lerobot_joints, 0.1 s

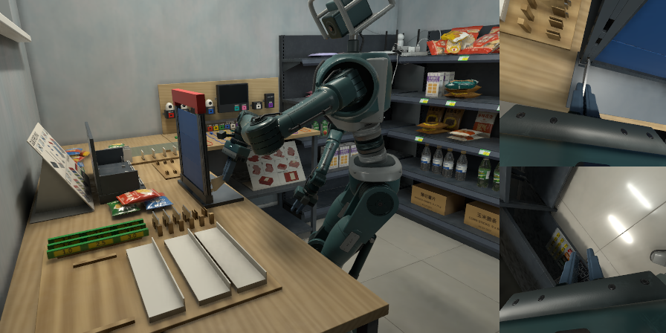R joints 1 47 -73 88 -27 -48 1, 260 -303 557, 52 -15 -84, -85 -15 -50, 17. L joints 63 46 -80 119 -136 99 110, 442 216 891, 35 27 -90, 65 -76 2, 2. Torso joints 412. Base. Camera 76 1333 1274, 23 -93 -28, -97 -23 -4
{"right_j1.pos": 1.0, "right_j2.pos": 47.0, "right_j3.pos": -73.1, "right_j4.pos": 87.5, "right_j5.pos": -26.9, "right_j6.pos": -47.9, "right_j7.pos": 1.0, "right_grip.pos": 16, "left_j1.pos": 62.6, "left_j2.pos": 45.9, "left_j3.pos": -80.1, "left_j4.pos": 118.9, "left_j5.pos": -136.2, "left_j6.pos": 98.6, "left_j7.pos": 110.2, "left_grip.pos": 2, "t1.pos": 411.7, "forward.pos": 0.0, "left.pos": 0.0, "turn_left.pos": 0.0}

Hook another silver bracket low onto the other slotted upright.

{"right_j1.pos": 1.0, "right_j2.pos": 47.0, "right_j3.pos": -73.1, "right_j4.pos": 87.5, "right_j5.pos": -26.8, "right_j6.pos": -48.0, "right_j7.pos": 1.0, "right_grip.pos": 16, "left_j1.pos": 62.5, "left_j2.pos": 46.2, "left_j3.pos": -80.1, "left_j4.pos": 119.2, "left_j5.pos": -136.3, "left_j6.pos": 98.6, "left_j7.pos": 110.3, "left_grip.pos": 0, "t1.pos": 411.7, "forward.pos": 0.1, "left.pos": 0.1, "turn_left.pos": 0.0}
